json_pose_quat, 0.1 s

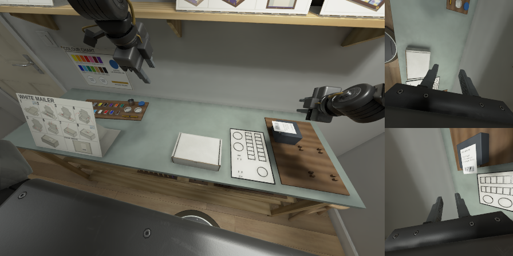R 611 -328 306, 75 1 -66, -66 -1 -75, 30. L 493 246 439, 45 0 -89, 89 0 45, 50. Base. Head 13 50. Camera 125 18 647, 62 14 -77, 22 -98 0
{"right": {"position": [0.611, -0.328, 0.306], "rotation": [0.296, -0.648, 0.639, -0.290], "gripper": 0.030}, "left": {"position": [0.493, 0.246, 0.439], "rotation": [0.164, 0.687, 0.689, 0.166], "gripper": 0.050}, "base": [0.000, 0.000, 0.000], "head": [0.221, 0.880]}

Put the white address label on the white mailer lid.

{"right": {"position": [0.619, -0.342, 0.248], "rotation": [0.334, -0.629, 0.622, -0.326]}, "left": {"position": [0.493, 0.245, 0.439], "rotation": [0.163, 0.687, 0.689, 0.166]}, "head": [0.219, 0.880]}
